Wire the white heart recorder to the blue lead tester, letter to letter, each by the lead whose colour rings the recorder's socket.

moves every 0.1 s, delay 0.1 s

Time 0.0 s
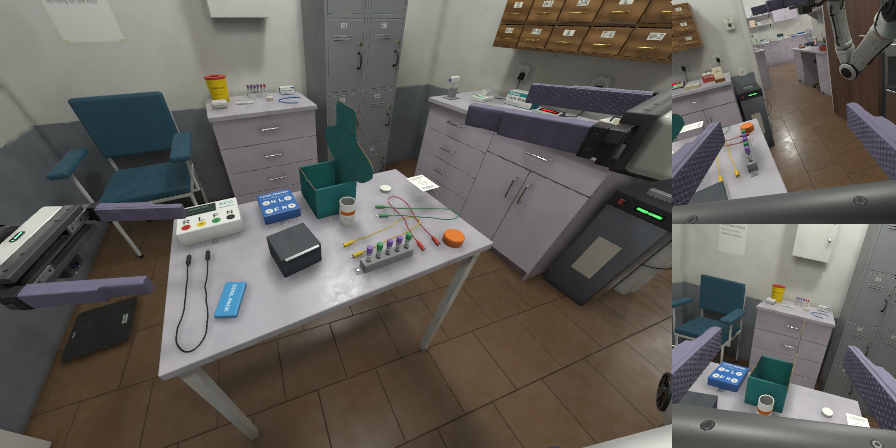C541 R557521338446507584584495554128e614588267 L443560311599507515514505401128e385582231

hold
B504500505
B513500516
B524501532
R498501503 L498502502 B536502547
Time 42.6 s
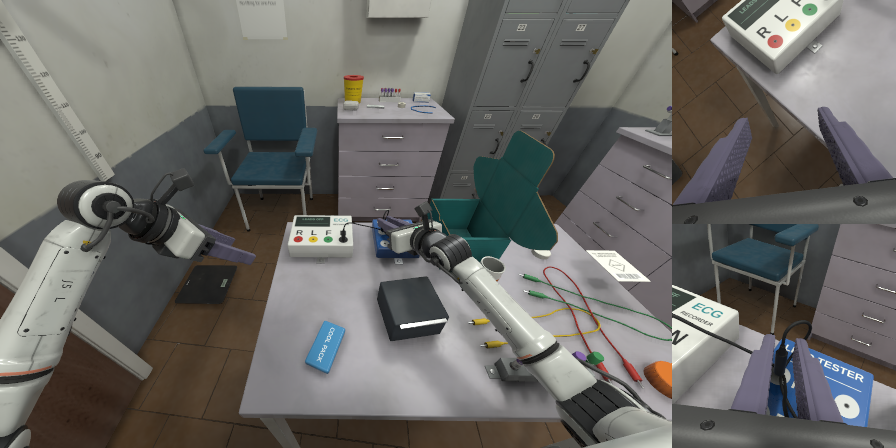C541 R538618392468541585594500535020e592603268 L447602347538581545577500436071e406587254

R501510498493500497500
R500506499496500499500
R500502500
R500501500499500500500
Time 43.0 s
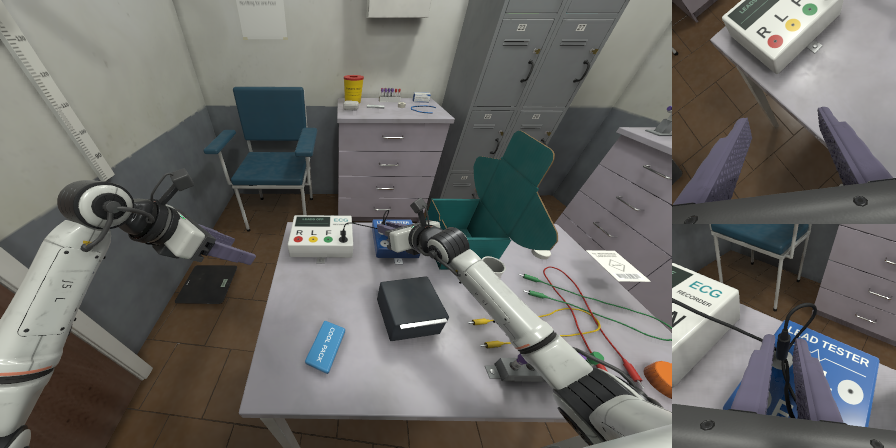C541 R538623391470551581594500535020e592601271 L447602347538581545577500436071e406587254

R500500500499500500480
hold
hold
hold
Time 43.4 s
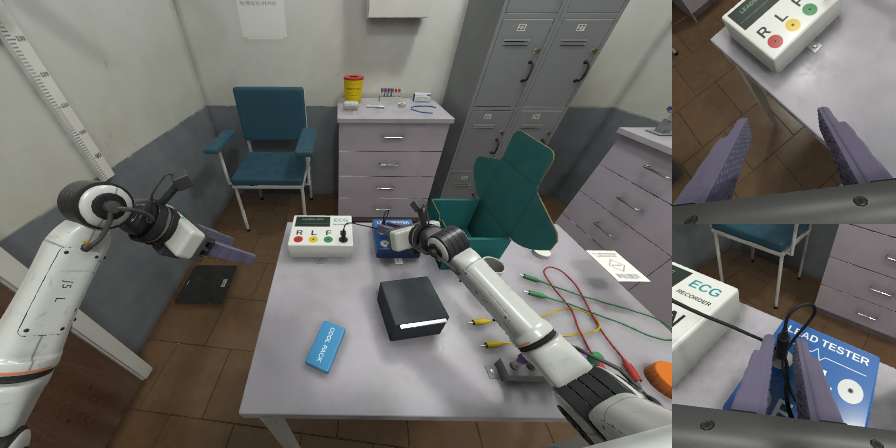C541 R538623392470552580594500535020e592601272 L447602347538581545577500436071e406587254

hold
hold
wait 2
R500494500
R500485500
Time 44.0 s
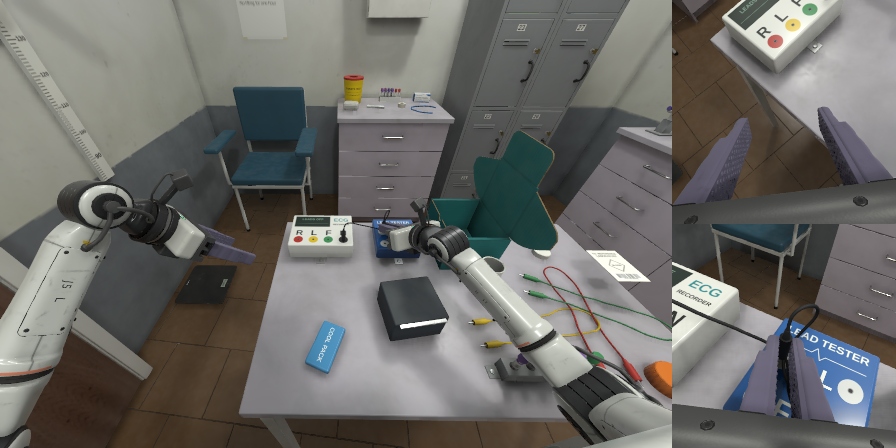C541 R538623392470552580594500535012e592601272 L447602347538581545577500436071e406587254

R498469498501500500500
R495458495
R489453491
R482452485
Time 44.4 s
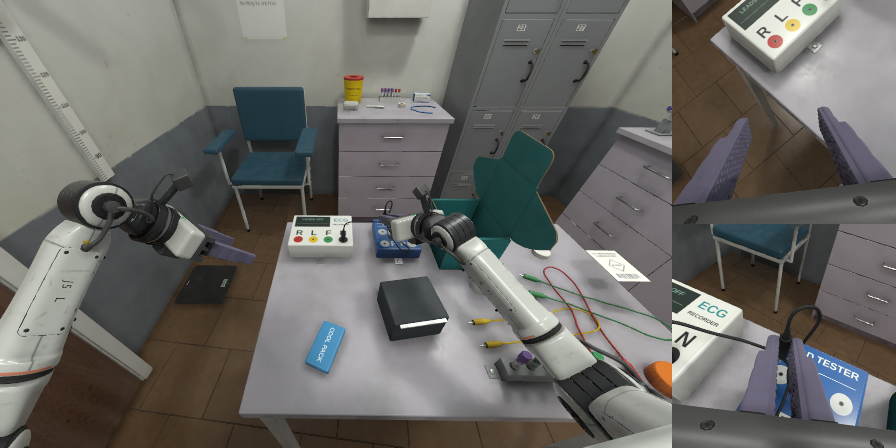C541 R537611391470551581594500535012e593599274 L447602347538581545577500436071e406587255

R475455478
R469462473
R468470473
R471477475e484498512
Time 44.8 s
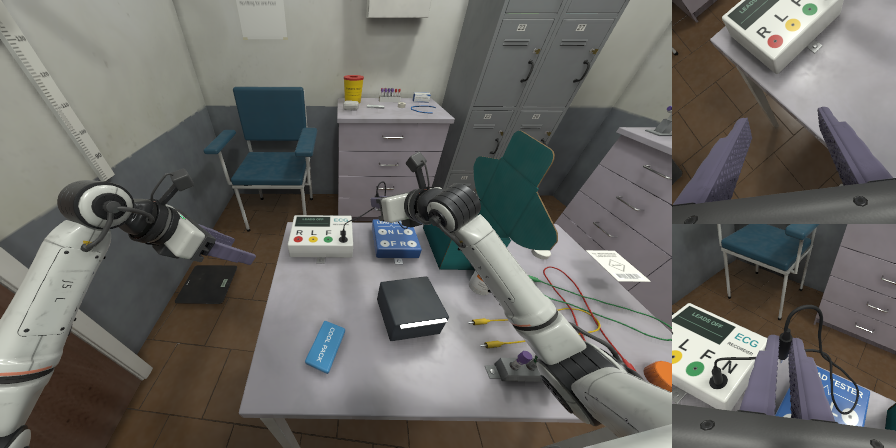C541 R527591381470551580594500535012e588598280 L447602347538581545577500436071e406587254

R479486481e494494511
R487493489e503491509
R494497495e504493506
Re502497502
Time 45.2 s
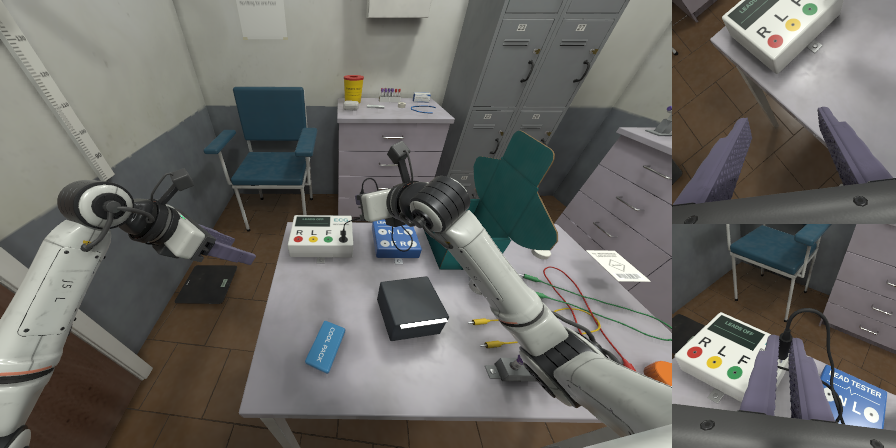C541 R517584373471551581594500534012e585596285 L447602347538581545577500436071e406587254

hold
hold
hold
hold
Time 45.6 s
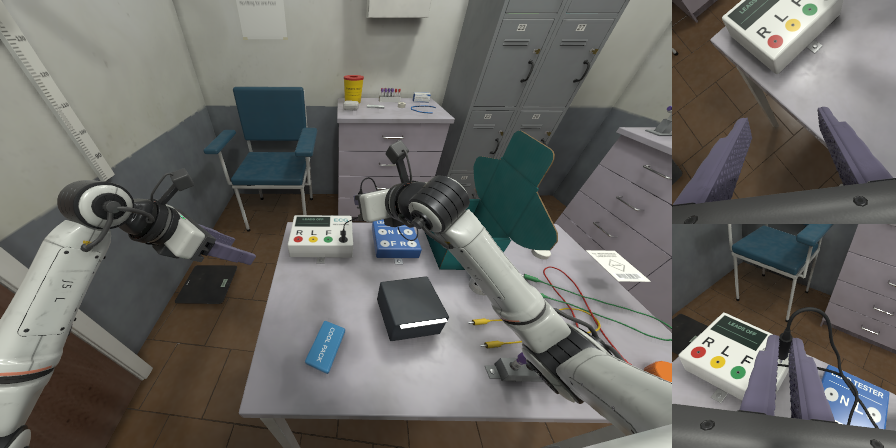C541 R516584372470551580594500535012e586595285 L447602347538581545577500436071e406587254

hold
hold
hold
hold
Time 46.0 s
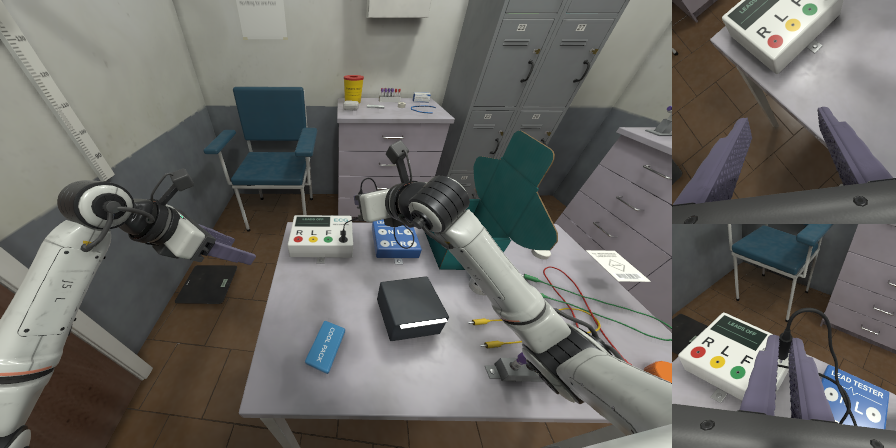C541 R517584372470552580594500535012e586595285 L447602347538581545577500436071e406587254

hold
hold
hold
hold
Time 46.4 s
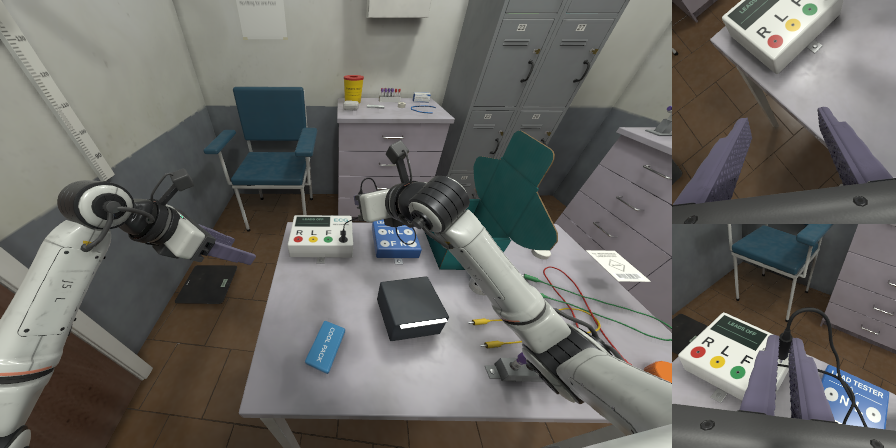C541 R517584372470552580594500535012e586595285 L447602347538581545577500436071e406587254

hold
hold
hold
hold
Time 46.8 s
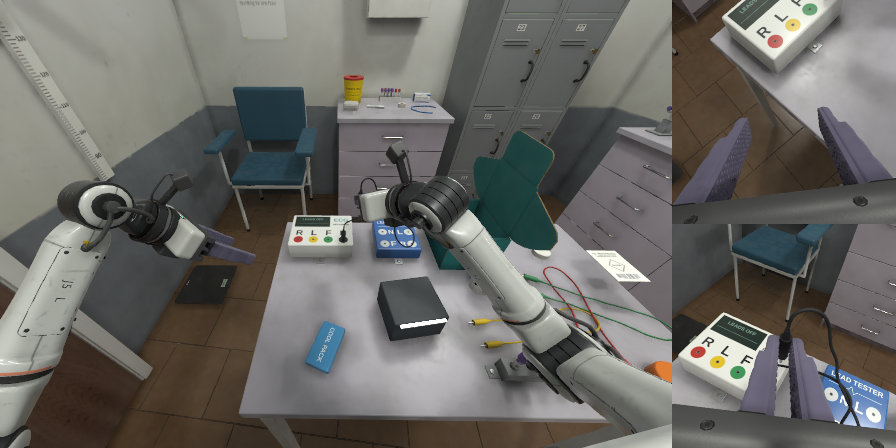C541 R516584372470552580594500535012e586595285 L447602347538581545577500436071e406587254

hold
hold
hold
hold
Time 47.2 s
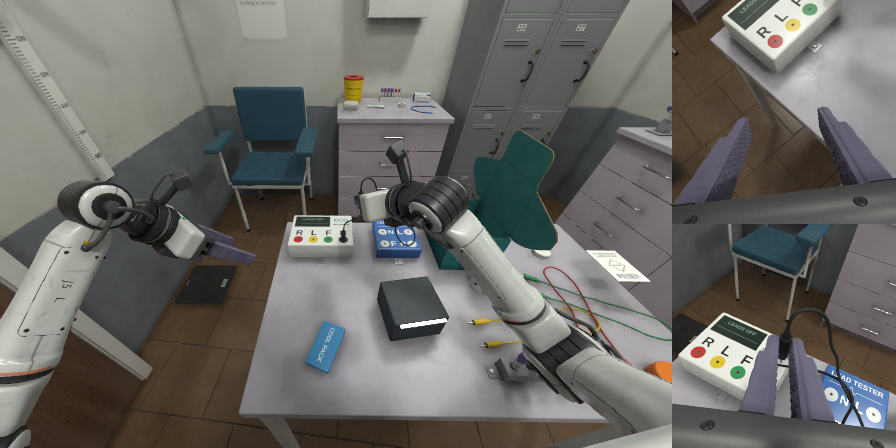C541 R516584372470552580594500535012e586595285 L447602347538581545577500436071e406587254

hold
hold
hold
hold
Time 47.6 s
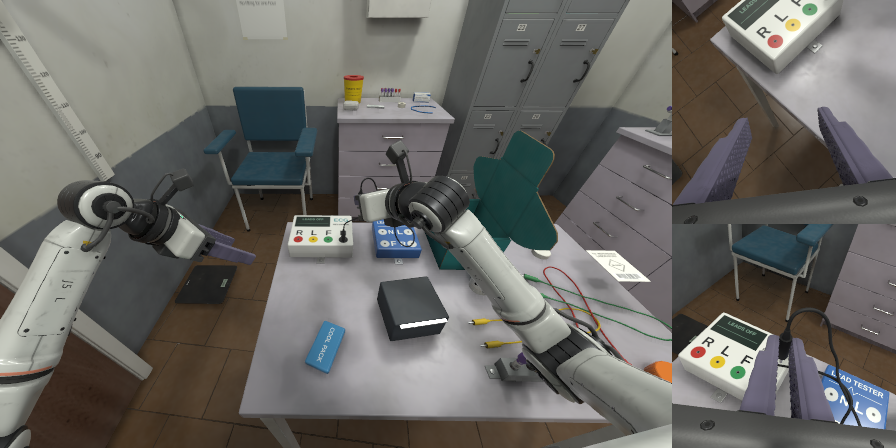C541 R516584372470552580594500535012e586595285 L447602347538581545577500436071e406587254

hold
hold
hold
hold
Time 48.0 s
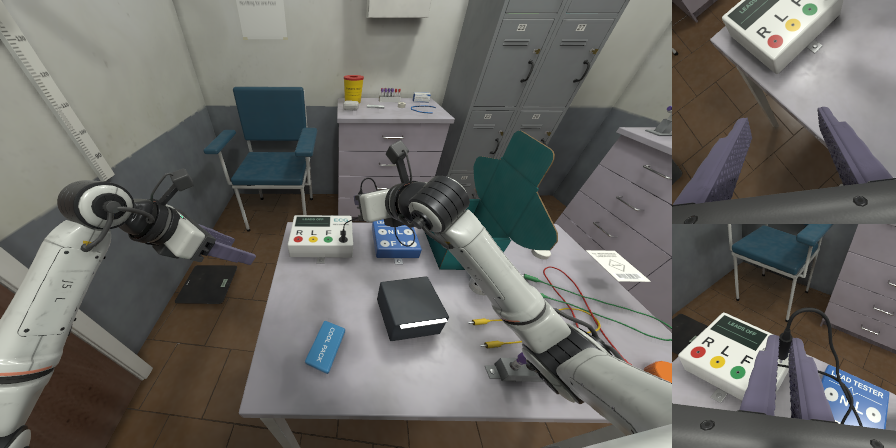C541 R516584372470552580594500535012e586595285 L447602347538581545577500436071e406587254

R503500495
R509501489501501500500
R520503482501502500500
R529504479501503501500
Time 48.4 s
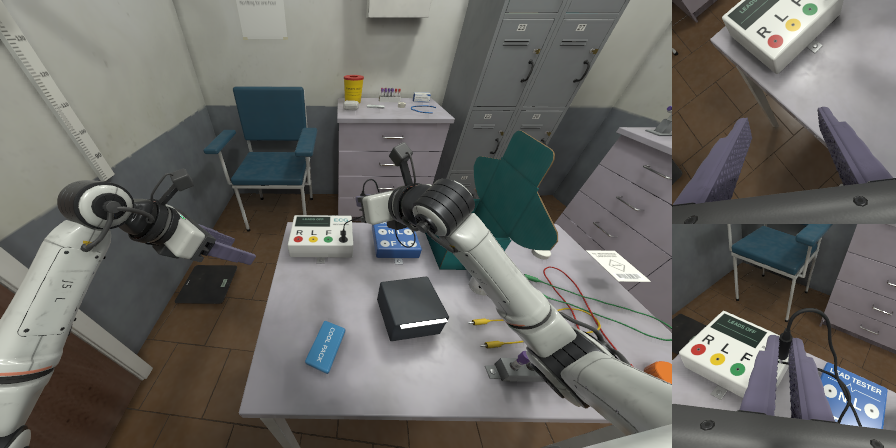C541 R518584370471551581594500534012e588596283 L447602347538581545577500436071e406587254

R537505484501505501500
R542505493501507500500
R543505505500509499500
R541505515500511499500e517491493
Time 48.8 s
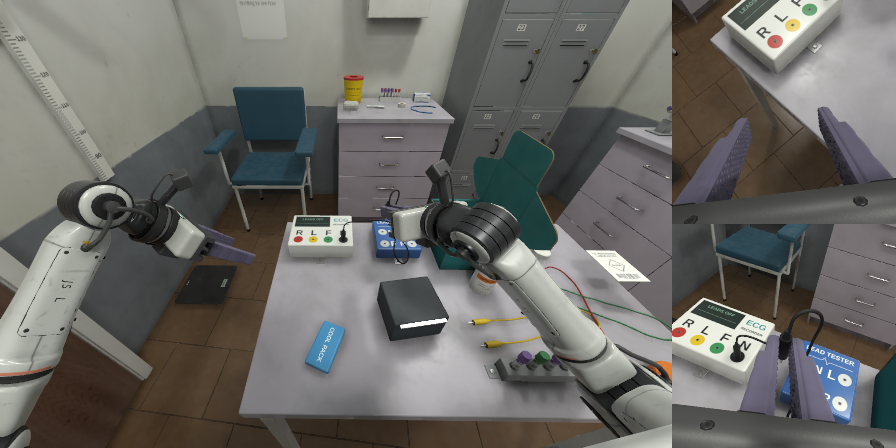C541 R534586363476549584596500528012e600596272 L447602347538581545577500436071e406587254

R536505524500512500500e528472508
R528503529500512500500e535452522
R514501526500510500500e529442531
R504502520500508500500e518445531
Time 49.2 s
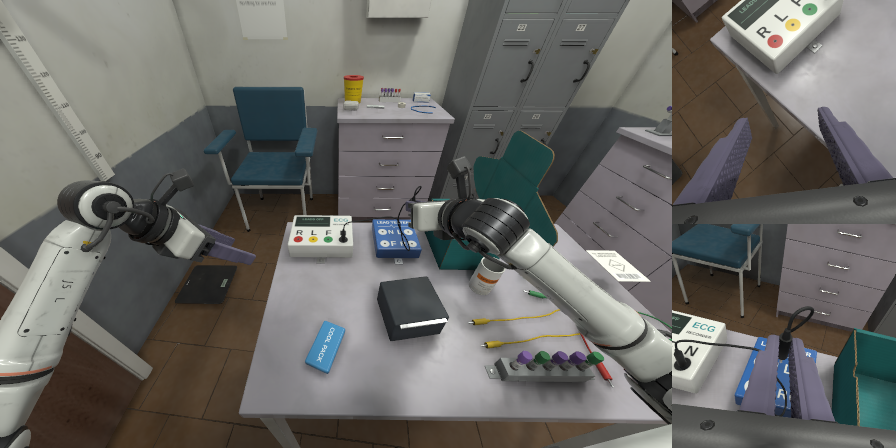C541 R549588373491549586599500510012e612584275 L447602347538581545577500436071e406587254

R502503518500507500500e507455527
R502502518500507501500e499465524
R495503518499508501500e489470528
R487503518499509500500e478474533
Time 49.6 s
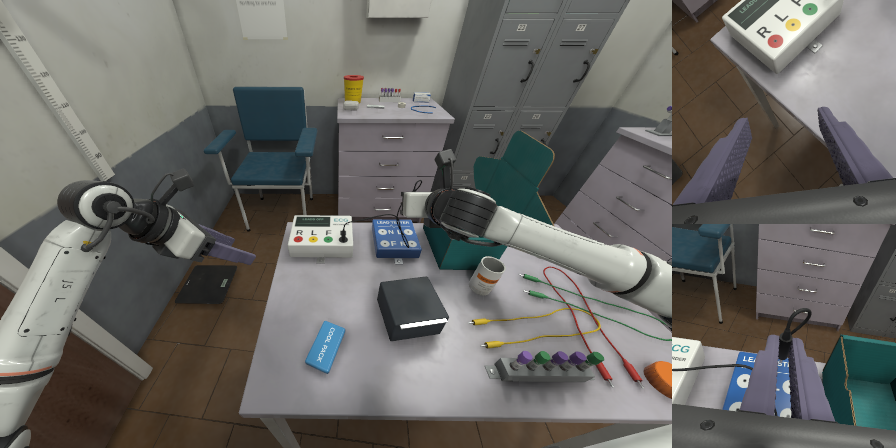C541 R551589382502549587600500498012e616564287 L447602347538581545577500436071e406587254

R481502519500509499500e470482533
R482501515501507499500e472491525
R486500509501504500500e479496516
R492500504500502500500e489498508
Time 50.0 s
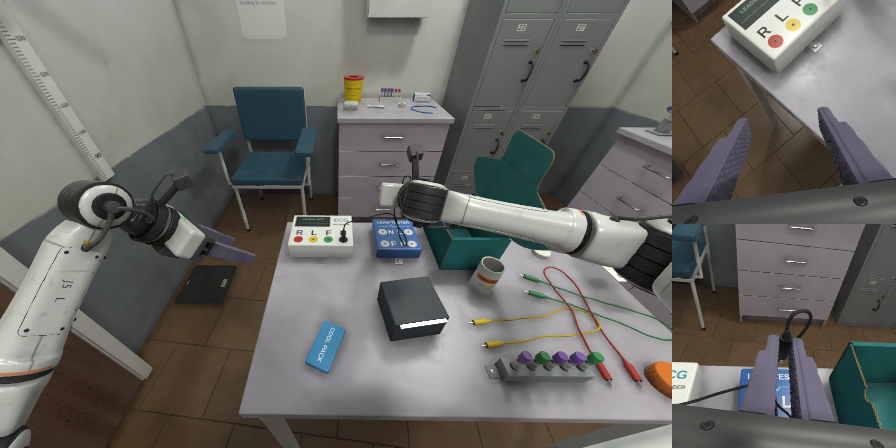C541 R545590389514549586599500485012e604556300 L447602347538581545577500436071e406587254

R497500501
hold
hold
hold
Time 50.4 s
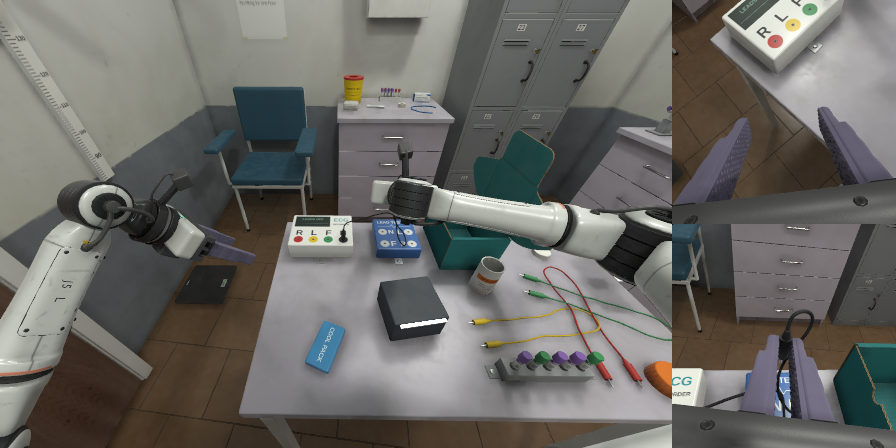C541 R543590391515549586598500483012e601555303 L447602347538581545577500436071e406587254

R494498505500497500500
R487496512500493500500
R480494522499488500500
R473494531499484500500
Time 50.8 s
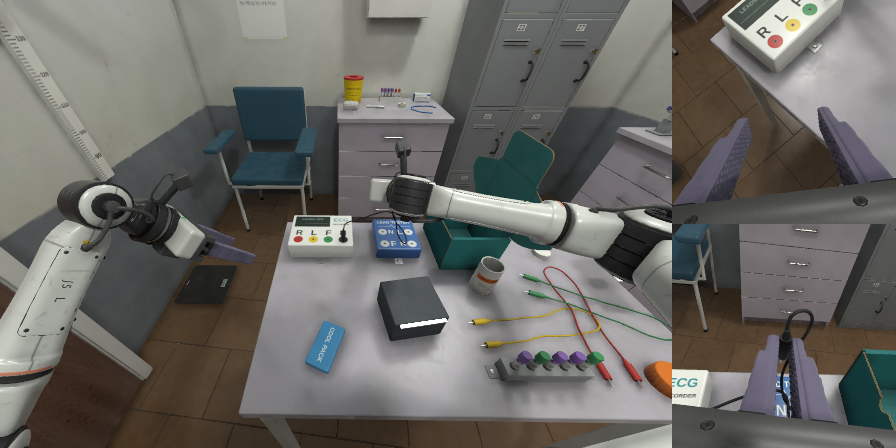C541 R540589393511549587599500488012e601555303 L447602347538581545577500436071e406587254

R472496537500483501500
R474501539500483501500
R478508539501484500500e485498508
R484516537501487500500e483499508
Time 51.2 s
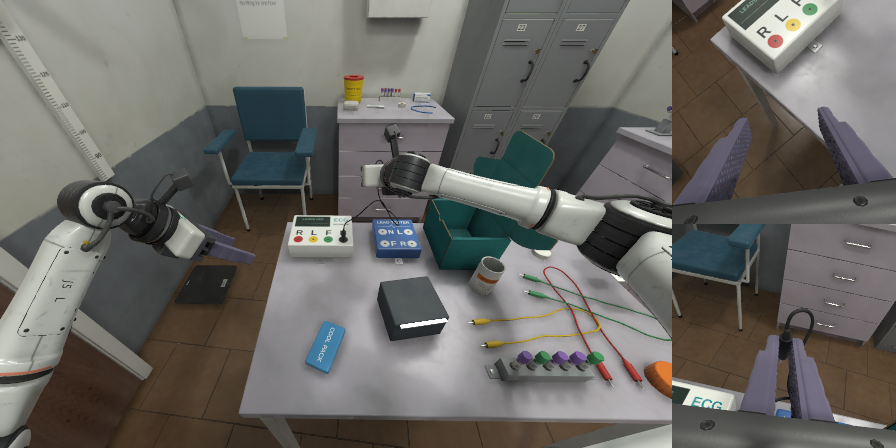C541 R529588409490550586599500512012e596554306 L447602347538581545577500436071e406587254

R491526531501489501500
R497534523501491501500
R505540509501494500500
R511541494501496500500
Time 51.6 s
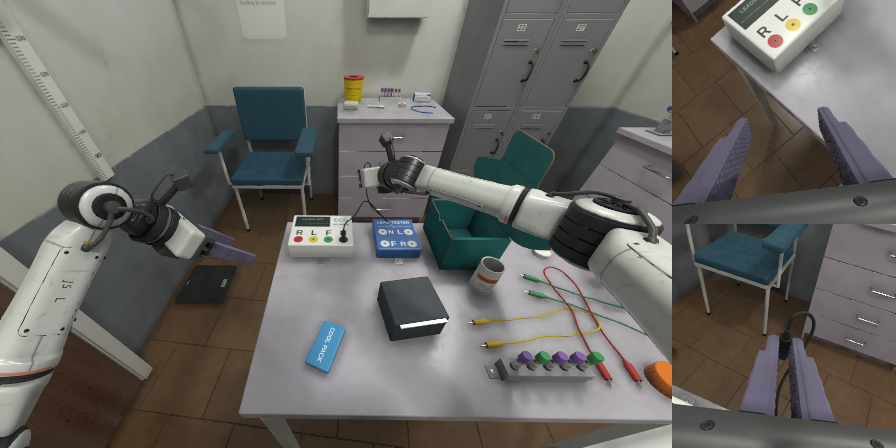C541 R524598423475549583596500529012e589556309 L447602347538581545577500436071e406587254

R516533479
R517523469500498500500
R517514462e534505479
R516508459500499500500
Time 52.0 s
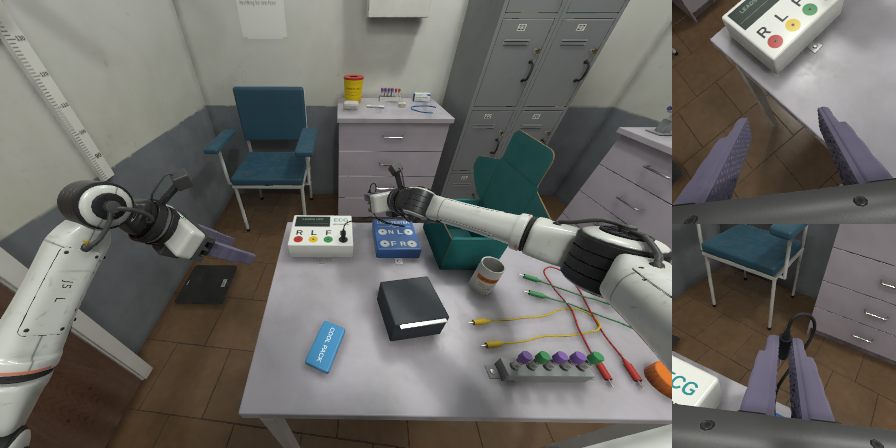C541 R530613415471548583594500533012e596564303 L447602347538581545577500436071e406587254

R513506461499499500500
R510506466499499500500e521519472
R508507472e513534468
R509507480e507533471
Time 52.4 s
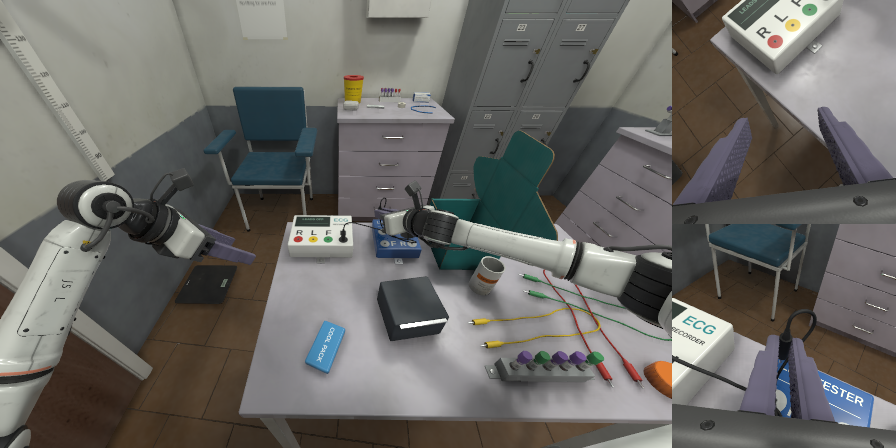C541 R536616398470549582594500535012e609568292 L447602347538581545577500436071e406587254

R506505488e502522481
hold
hold
hold
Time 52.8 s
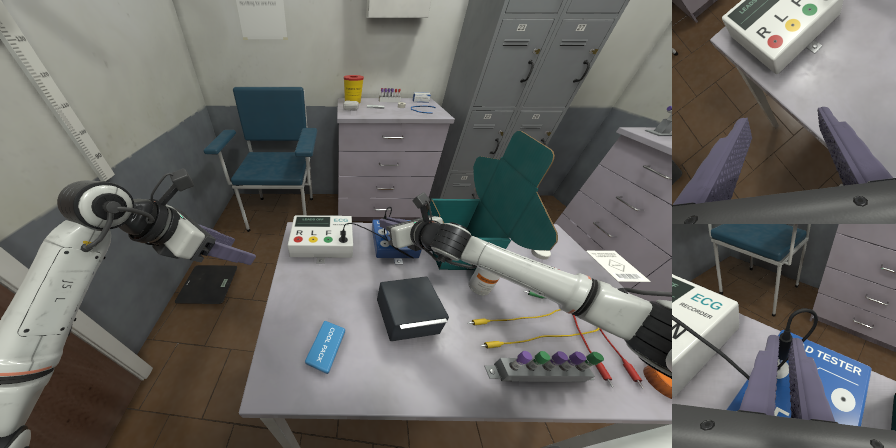C541 R538618392470549582594500535012e611577283 L447602347538581545577500436071e406587254

hold
R500494500498502499500
R500489500496505498500
R499488501493511498500
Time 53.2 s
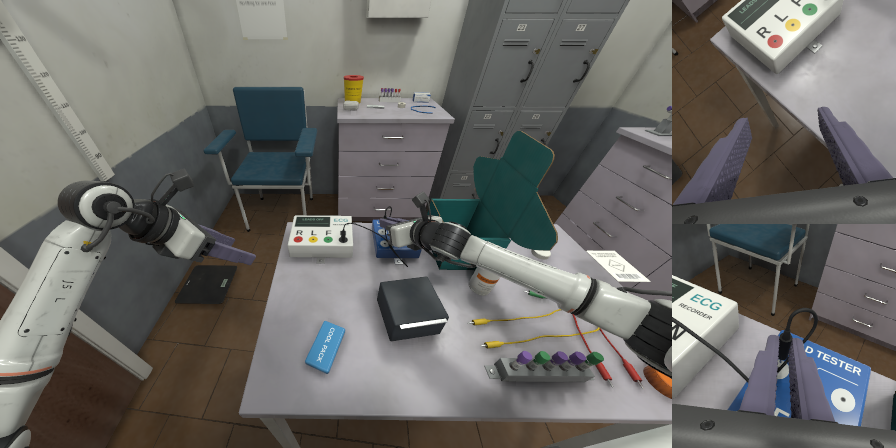C541 R538617392471550582594500533012e611577284 L447602347538581545577500436071e406587254

R499491501492516499500
R499495499493518500500e478503517
R500498499495518500500e484486523
R502499499497518500500e486479525
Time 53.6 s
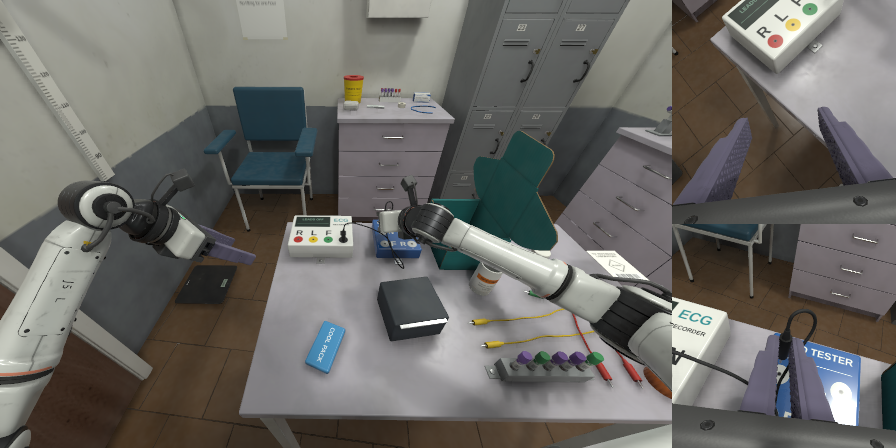C541 R538613392489559580599501513012e603578290 L447602347538581545577500436071e406587254

R501499499498517500500e484477525
R500498500501516499500e482471526
R501496501504516498500e480471524
R501496500505516498500e477478520
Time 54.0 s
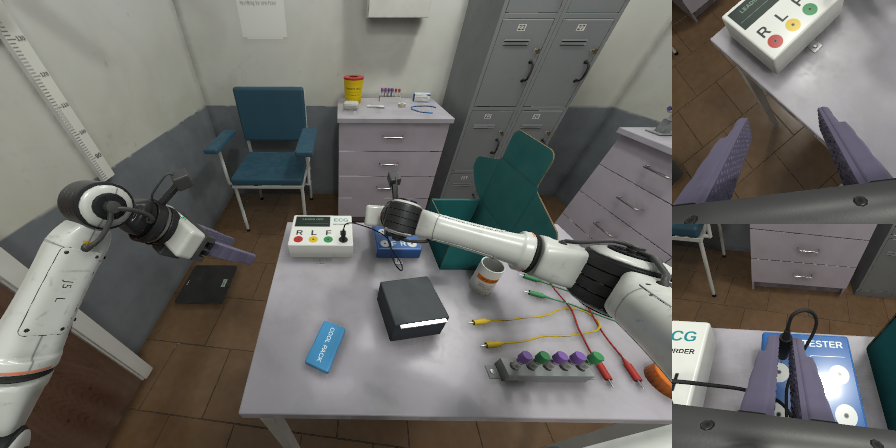C541 R538612392511560579599501486012e596567302 L447602347538581545577500436071e406587254

R500503499505515498500e472483518
R500512500507514498500e468487516
R500515500506511498500e472495511
R500514500504506498500e482501505
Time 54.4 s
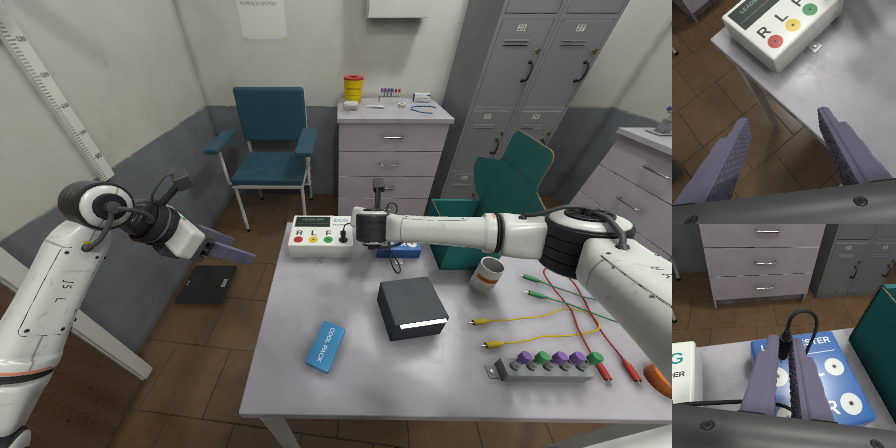C541 R539614392531552580593500464012e584559310 L447602347538581545577500436071e406587254

R500510500e491502502
R500504499500501500500
hold
hold
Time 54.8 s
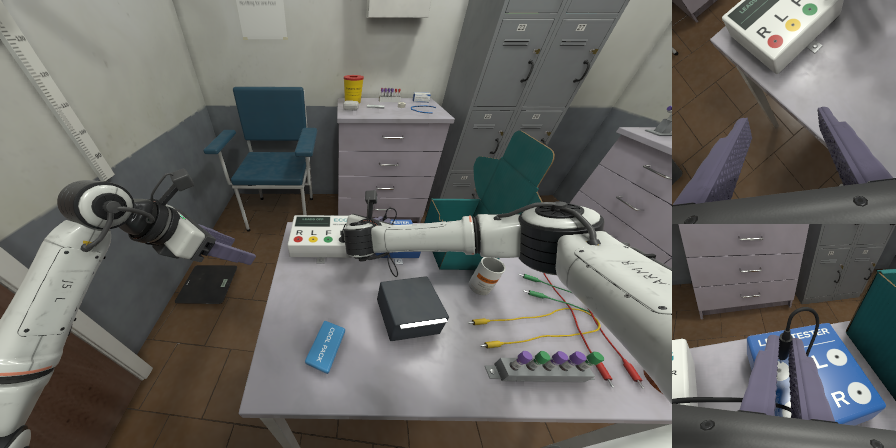C541 R539618392537548579591500458012e579559311 L447602347538581545577500436071e406587254

R500501500
hold
hold
R500501500
hold
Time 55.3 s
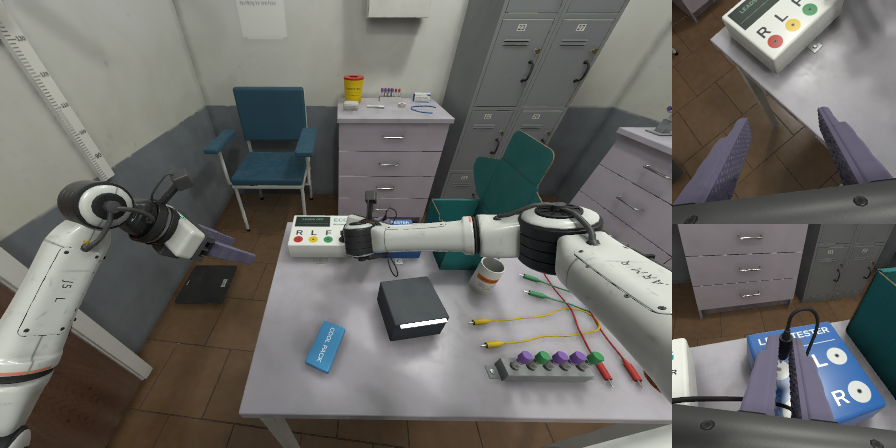C541 R539618392537549579591500458012e579559311 L447602347538581545577500436071e406587254

hold
R500503499
R499506498499500501500e499496501
R499507499e498494502
